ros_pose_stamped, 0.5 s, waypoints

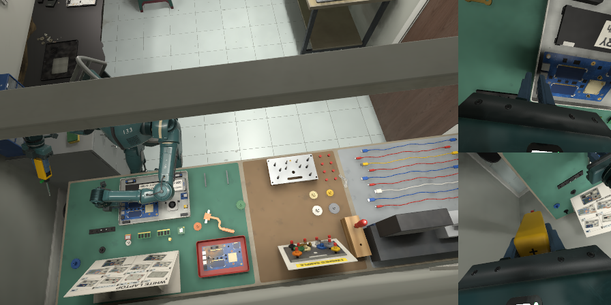R 336 -289 350, 58 -8 -81, 14 99 0, 42. L 411 -39 61, 0 0 -100, -19 98 0, 14. Base. Camera 659 643 1529, -39 -9 -92, -14 99 -3
right_pose: {position: {x: 0.3359, y: -0.2887, z: 0.3503}, orientation: {x: 0.068, y: 0.950, z: -0.021, w: 0.306}}
right_gripper: {position: 0.0418}
left_pose: {position: {x: 0.4110, y: -0.0393, z: 0.0608}, orientation: {x: 0.094, y: -0.996, z: 0.001, w: 0.002}}
left_gripper: {position: 0.0143}
base: {forward: 0.0000, left: 0.0000, turn_left: 0.000}

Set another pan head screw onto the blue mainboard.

right_pose: {position: {x: 0.3360, y: -0.2887, z: 0.3512}, orientation: {x: 0.068, y: 0.949, z: -0.021, w: 0.306}}
right_gripper: {position: 0.0320}
left_pose: {position: {x: 0.5203, y: -0.0710, z: 0.0563}, orientation: {x: 0.007, y: -1.000, z: 0.003, w: -0.001}}
